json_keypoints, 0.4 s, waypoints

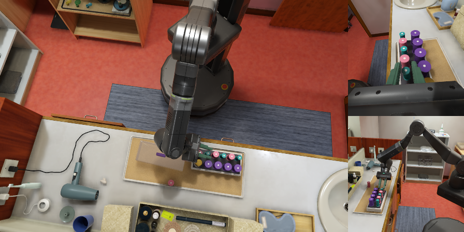R 441 452 105, -49 65 -57, 80 60 0, 25. Camera 621 437 1073, -18 -21 -96, -74 67 0
{"arm": {"points": [500.0, 374.0, 173.8, 422.6, 438.8, 105.1, 458.9, 466.1, 105.0]}}

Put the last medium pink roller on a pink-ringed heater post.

{"arm": {"points": [542.1, 364.1, 213.9, 467.0, 433.3, 145.0, 514.1, 462.4, 145.1]}}
